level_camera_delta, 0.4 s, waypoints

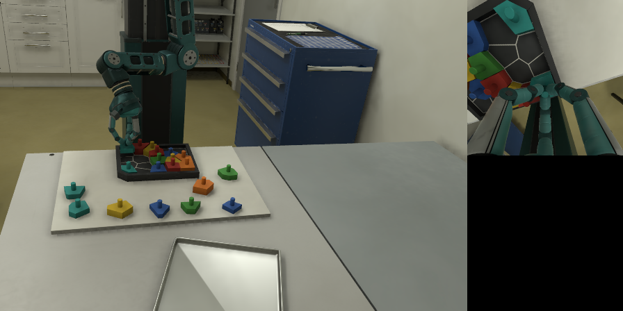R -283 617 1230, 0 100 -1, -81 0 59, 7, tips 0 -12 151, 10 6 152, -11 6 151. Base. Camera 691, 5 46 89, 99 -10 0

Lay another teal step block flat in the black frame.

R498515504500500500493t500510495i486492491m513492492 B501500500
